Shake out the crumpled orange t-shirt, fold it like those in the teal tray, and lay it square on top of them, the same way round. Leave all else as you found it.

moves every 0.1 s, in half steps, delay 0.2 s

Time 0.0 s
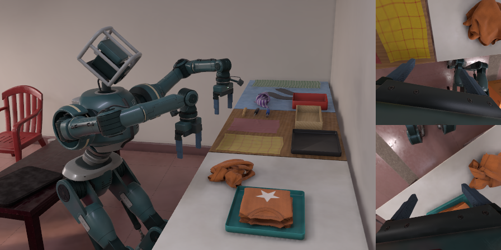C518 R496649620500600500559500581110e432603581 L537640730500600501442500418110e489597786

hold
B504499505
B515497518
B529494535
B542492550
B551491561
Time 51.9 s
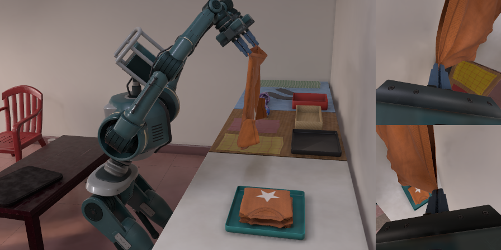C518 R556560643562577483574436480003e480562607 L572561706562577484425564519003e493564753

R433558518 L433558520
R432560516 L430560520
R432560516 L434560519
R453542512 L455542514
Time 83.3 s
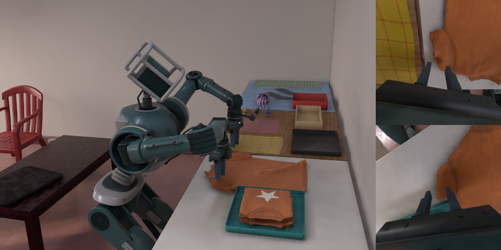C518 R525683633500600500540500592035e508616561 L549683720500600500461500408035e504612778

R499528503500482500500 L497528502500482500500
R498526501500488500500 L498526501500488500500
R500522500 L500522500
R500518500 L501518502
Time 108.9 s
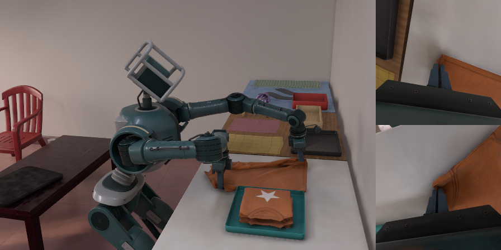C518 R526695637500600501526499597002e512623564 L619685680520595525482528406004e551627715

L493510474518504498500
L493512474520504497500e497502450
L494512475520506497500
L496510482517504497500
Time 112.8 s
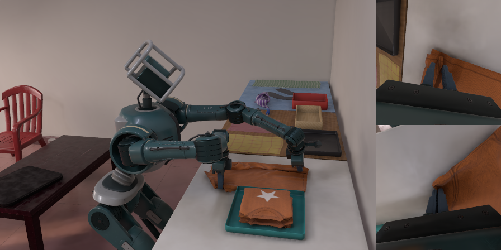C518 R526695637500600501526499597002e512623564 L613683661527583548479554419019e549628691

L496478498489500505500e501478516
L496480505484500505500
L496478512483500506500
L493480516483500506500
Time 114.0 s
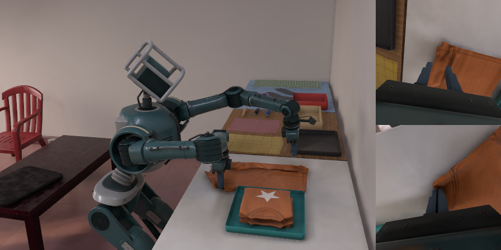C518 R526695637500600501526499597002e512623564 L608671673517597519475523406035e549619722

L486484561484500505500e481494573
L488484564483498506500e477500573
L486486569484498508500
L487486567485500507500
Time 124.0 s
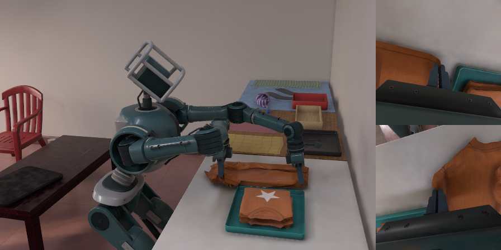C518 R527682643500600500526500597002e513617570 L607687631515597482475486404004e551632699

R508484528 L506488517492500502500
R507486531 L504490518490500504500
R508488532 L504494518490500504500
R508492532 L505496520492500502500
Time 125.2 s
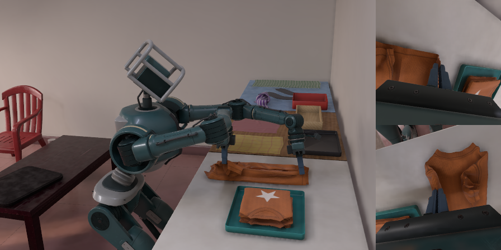C518 R533679663500600500526500597002e519616590 L610685642510593464476467408004e552635716

R506520522 L504510514491500501500e499516522
R507522519502500499500 L503510512492500502500e499516517
R503524517 L504514510492500502500
R504524514 L502514508492500502500
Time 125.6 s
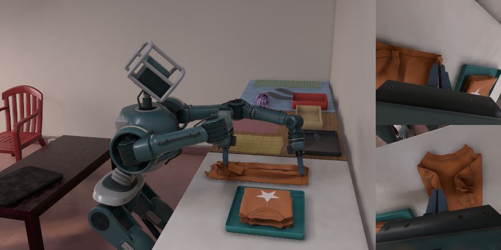C518 R534683668500600500526500597002e520618595 L611687645509590458477461411004e551637720

R505528511 L501516506492500502500
R502528508 L503516505492500502500
R500528504 L502516503492500502500
R500518500 L501508502494500501500
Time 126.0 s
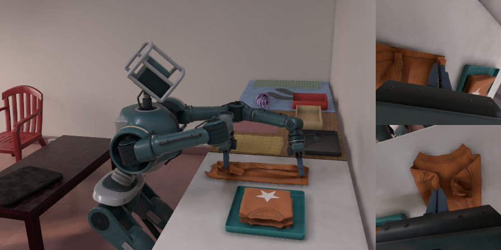C518 R535689670500600500526500597002e521621597 L611690646507588453478455413004e551640722

hold
hold
hold
R499492494 L499494494
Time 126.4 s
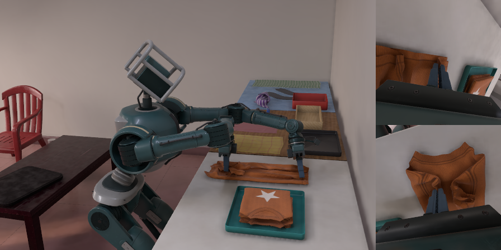C518 R535691670500600501526499597002e521622597 L611691647506587451478453415004e551642723

R498486489498500501500 L494488487
R497486488 L493488485501500497500
R497492488 L495494489
R496496490 L498498489
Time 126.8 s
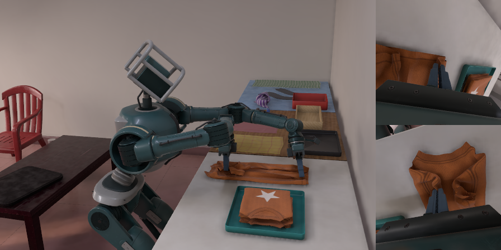C518 R534688668500600500526500597002e521621596 L610689644507587451477453414004e551641723

R498500492 L498498489
R498502492 L498500492
R499506494 L499504494
R500508496 L499508494
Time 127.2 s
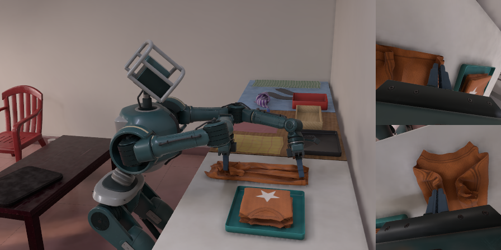C518 R534688667500600500526500597002e520621594 L610689643507587451477453414004e551640722

R500510496 L500508496
L499506498
R500504500
hold
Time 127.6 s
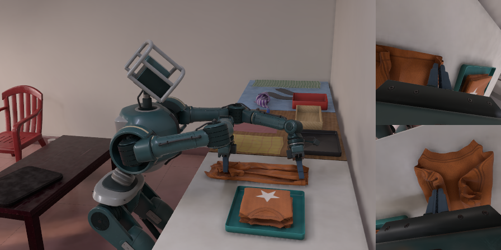C518 R534690666500600500526500597002e520621593 L610691641507587451477453414004e551641721

R500500500
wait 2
R501500506 L501500506498500501500
R503500512500498500500 L506498513
R503500517 L505498516497500502500
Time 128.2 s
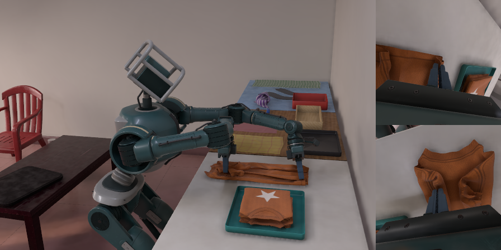C518 R534690666500600500526500597002e520622593 L610691642507587451477453415004e551641721

R504498514 L504498514496500500500
R503498512 L505500511496500500500
R502500508500500500511 L504498510497500502509
R501500506 L502498508498500501500
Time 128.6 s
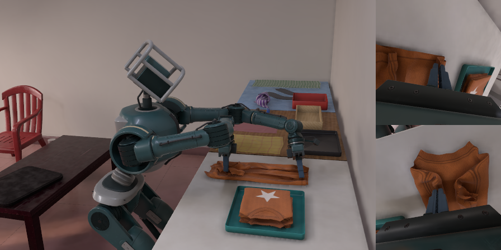C518 R534690669500600500525500597002e521622596 L611690645506586449478451416004e551642724

R501498506500500500511 L501498506500500500514
L500498504
R502498503 L502496503
R502498503 L502496503
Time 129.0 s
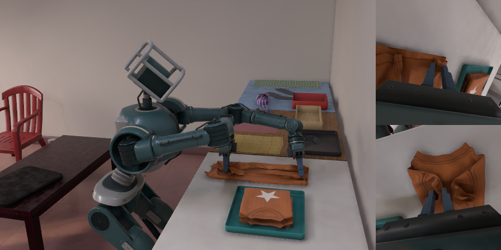C518 R535690670500600500525500597018e521622598 L611690646506585448478450416018e551642724

R500496504 L500494504
R499490503500502500500 L500492507502500499500
R500484500500506500500 L500488507503500498500
R502476499500506500500 L500482507506500499500
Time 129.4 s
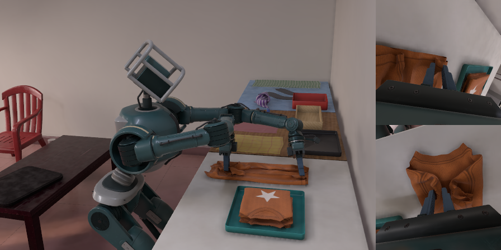C518 R535688671500600500525500597018e521622598 L611689647506585448478450416018e551642725

R501468502500506500500 L501478509506500499500
R501460502500506500500 L499474510506502499500e501476502
R503460501500506500500 L498472513506502499500e499474503
R503462501500506500500 L498470513506500499500
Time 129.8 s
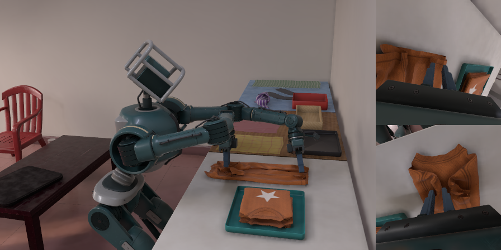C518 R535682671500600500530500595018e520618598 L611684649507587452477454414018e551638726

R503464501500506500515 L501472516506500499516
R502468496500514500500 L498474520510508496500
R504472491500524500500 L496476524513516494500
R507474484500526500500 L493476528515518493500
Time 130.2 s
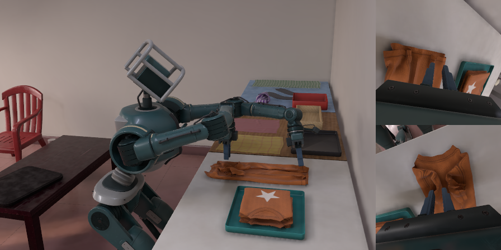C518 R536675671500600500534500594025e519614598 L611679652508589455476458412029e550634727

R509474476500528500500 L490476534515520493500
R509474469500528500500 L487476541515520493500
R511476465500526500500 L483476545515520493500
R513478459500526500500 L480476552515520493500
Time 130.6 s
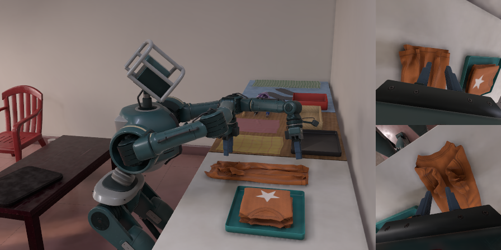C518 R537669667500600500552500585033e518611594 L610673659506593464462469413034e549630729

R513478452500526500500 L481476556515520493500
R514478447500528500500e485482457 L478476560515520493500e484476538
R516478443500528500500e483482457 L475474562515520493500
R517480440500526500500 L475474567515518493500
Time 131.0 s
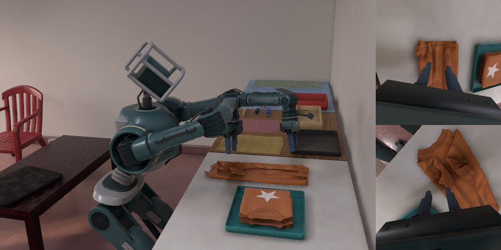C518 R540664658500600500568500573033e515608585 L606668670507596473448481417034e547626737

R516482443500524500500 L476478564513518494500
R511488465500516500500 L485486540508512498500
L495494515504504500500
hold
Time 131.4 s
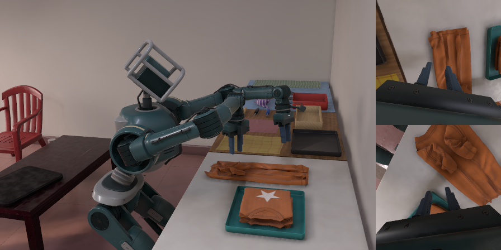C518 R544660645500600500581500558033e512606577 L600663684508598482436492424034e542623746

hold
B500501501
B502505507
B506513517
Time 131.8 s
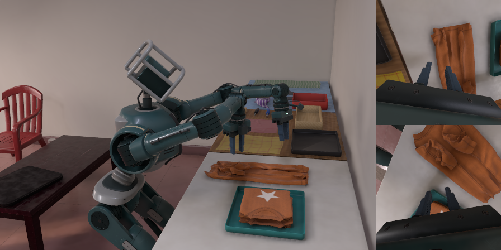C518 R544660645500600500581500558033e512606577 L600663685508598483436492424034e542623746

B509520525
R501502502 B510521526
B507516520
hold
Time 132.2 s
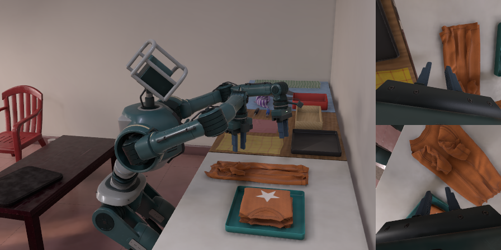C518 R549660658500600500577500563033e522606587 L604663701509598484441492420034e542623758

hold
hold
hold
hold
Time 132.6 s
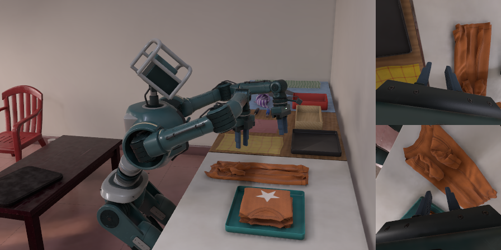C518 R550660660500600500576500565033e524606590 L604663704510598484442492419034e541623760

hold
R503500498500502500503 L501500497500502500506
R524502490503510498500 L504502483501514497500
R544504480505518497500 L509506469502528496500
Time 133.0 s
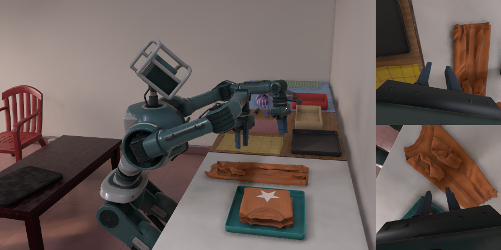C518 R551660660500600500577500564036e524606590 L604663704509598484441492420040e541623760

R555506475508522498500 L512508462502536496500
R555508478508524498500 L511510465501536494500
R553508479507524496500 L510510466501536494500
R552508477507524496500 L511508465501536494500
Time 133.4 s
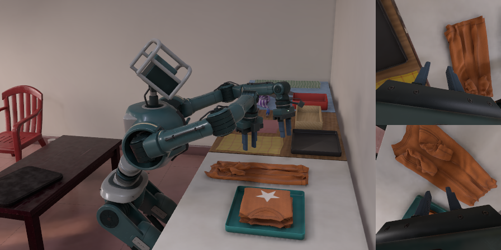C518 R562662655503600505587495550036e524609587 L606664696508598483422496438040e545624755

R552508477507522496500 L512508467501534494500
R550510481507522496500 L512510469501534494500
R549512484506522499500 L511512472501536494500
R549512484506524499500 L512512474501536494500e512498469
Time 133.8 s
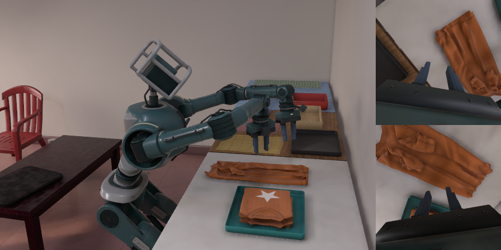C518 R572663651506599509593491536036e525611585 L608666690507598482409498457040e548625748

R547512485507524496500 L512512474501536494500
R545512486507522496500 L512510474501534494500
R544512487507522496500 L511512477501534494500
R544514487507522496500 L513514480500534496500
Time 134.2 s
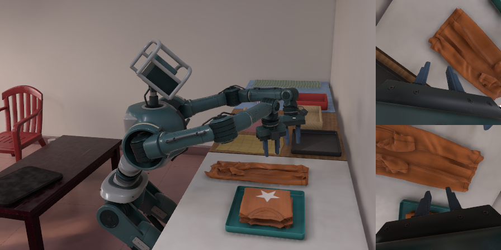C518 R582666648510599513598488519036e526615586 L611668684505598481401502483040e550626741

R543514490506520499500 L512512481501526497500
R541516491506518501500 L512514481501516497500
R540516492506516501500 L513516483499512498500
R540516492506514501500 L513516483497510499500
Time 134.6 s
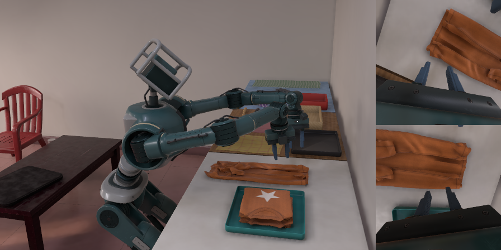C518 R593670646512598516599487502036e528618588 L614672679503598481400504504040e552628735

R540518492507514503500 L513516483499510498500
R539520495507514503500 L512516485499512498500
R537522496506514501500 L512518485500512500500
R537522499506516501500 L513518487500510500500
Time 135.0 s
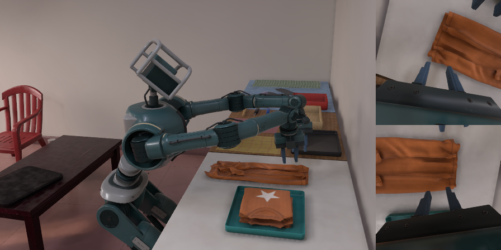C518 R601674644512597519599490491036e530622594 L617675676502598479401505513040e553630729

R537522499506516501500 L513518487499510498500
R537524499506514501500 L514518489499512498500
R535526500506514501500 L513520490499512498500
R532524502506514501500 L511520491500510500500
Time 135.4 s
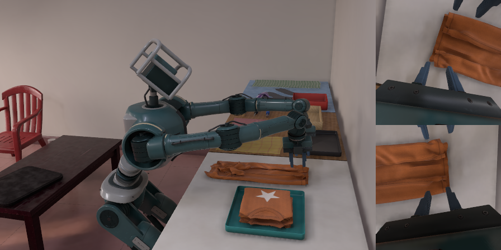C518 R609679644512597522598492479036e532627602 L619679673500598479402505521040e553632722

R520514502504510500500 L507512496500506500500
hold
hold
hold
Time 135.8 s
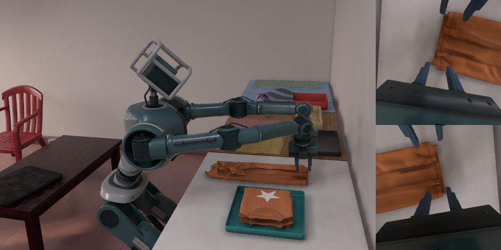C518 R612682644513596524596493473036e533631610 L620681672499598479403505525040e553633718

hold
hold
R500510500498500501506 L501510502502500499506
R498518501 L499520503503500501500
R497522499499498503500 L498524504504500502500
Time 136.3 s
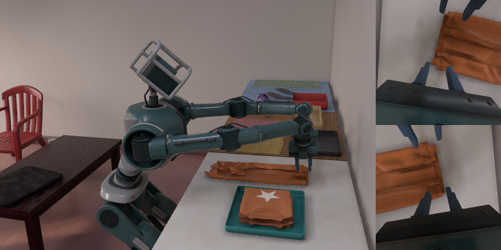C518 R612682644513596523596493473042e533631610 L620682672500598479403505525041e553633718

R498520497499498503500 L497522502504500502500
R498520501499500503500 L498522501504500502500
R498520501497500502500 L499520503504500502500
R500518500498500501500 L500518500
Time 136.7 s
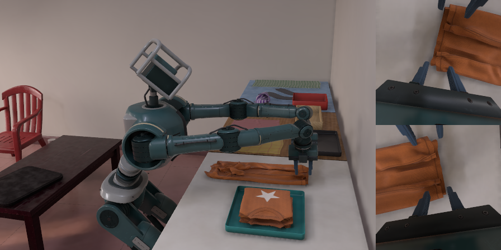C518 R612687644511597522596495474042e533634612 L620687673498598482403503525046e553635716

R502516499 L500516500
R500516500 L500516500
R500516500 L501516502
R500514500 L501514502
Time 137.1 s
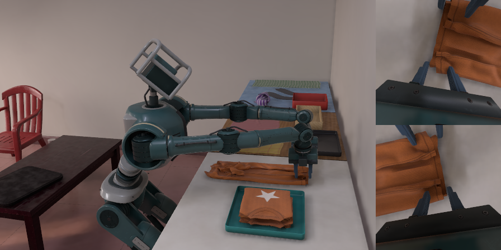C518 R612691644511597522596495474042e533636613 L620691673498598483403502525046e553637715

R501512502 L500512500
R500508500
hold
hold
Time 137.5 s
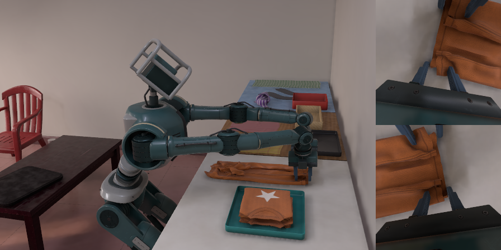C518 R612693644511597522596495474042e533637614 L620693673498598483403502525046e553638715

hold
L500502500
R500502500 L500504500
R501504502 L502504499
R501506502 L502504499
R501506502 L499504498
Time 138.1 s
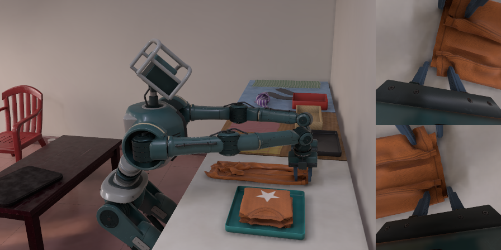C518 R612693644511597522596495474042e533637614 L620693673498598483403502525046e553639715

R501506502 L499504498
R501506502 L500506500
R501506502 L499508498
R501506502
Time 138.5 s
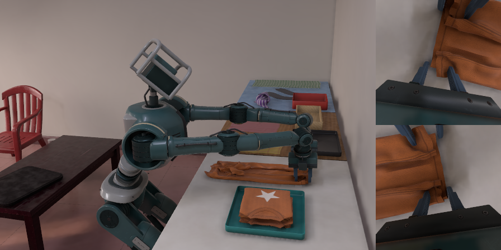C518 R612694644511597522596495474042e533638616 L620694673498598483403502525046e553639715

hold
L502508499
R501506502
hold
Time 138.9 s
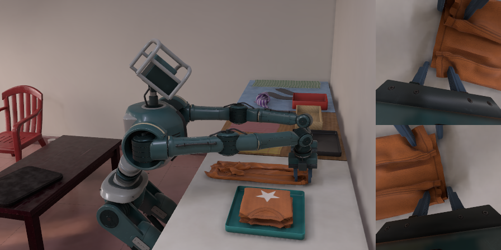C518 R612694644511597522596495474042e532638617 L620694673498598483403502525046e553639715

hold
R501508502500500500494 L500508500500500500494
hold
R498506501500500500492 L497506499500500500490
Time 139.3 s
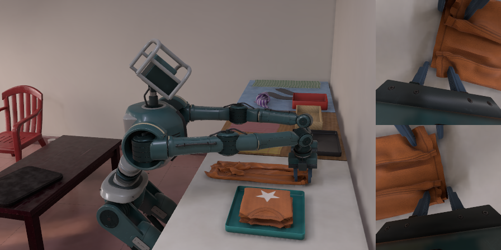C518 R612695644511597522597495474036e532638617 L620694673497598483403502525041e553639715

R498506501 L497506499
R497506499500500500496 L497508499500500500492
R497508499 L496508500
R498508501499500498494 L497508502499500498495
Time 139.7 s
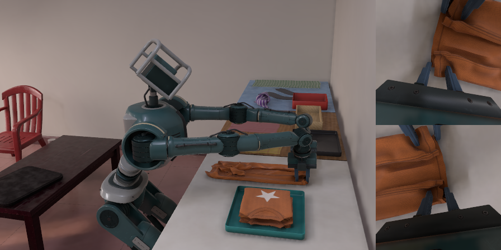C518 R611695645510597522597495474026e533638613 L619694673497598483403501525027e553639716

R496508500 L496508500
R497508499500500500495 L497508502500500500494
R497508499 L496508500
R498508501500500500494 L497508502500500500494
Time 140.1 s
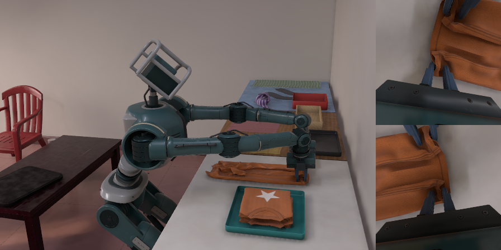C518 R610695645511597522597495474015e533637609 L618694673498598482403502525017e554640720

R496508500 L497508502
R497508499498500501497 L497508502502500499496
R496508500 L496508500
R496508500 L496508500
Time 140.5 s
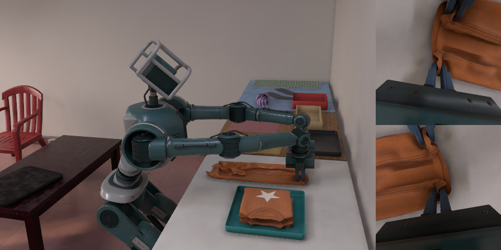C518 R609695645511597522597495475004e533637607 L617694674498598483403503525007e554640722

R496508500 L494508501
R496508500500500500500 L495510503
L497510502
R498508501 L498508501
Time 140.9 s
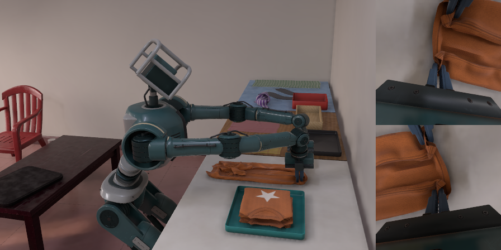C518 R608695645511597522597495474004e533636605 L616694674498598482403503525007e553640724

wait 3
L498510501
hold
hold
R497498499 L498502501
R497490499500500500500 L498494501499500498500
R497484499499502498495 L497486502
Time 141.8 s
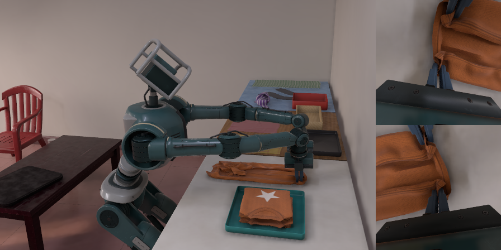C518 R608695645511597522597495474004e533636604 L616694674498598482403503525007e553640724

R496478500 L497480502498500497500
R496478500499500498500 L496476500498500497500
R496476500501500497500 L494478501498500497500
R494476501 L492476502498500497500
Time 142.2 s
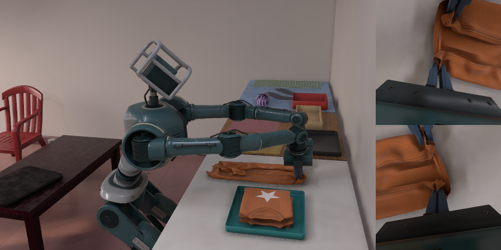C518 R607691645512597521596494474003e532633602 L615691674500598481403505525007e553638728

R493476500501500497500 L492476502498500497500
R491474501498500497500 L492474502498500497500
R489472502499502494500 L489472502497500495500
R485470502499502494500 L486470504499500494500
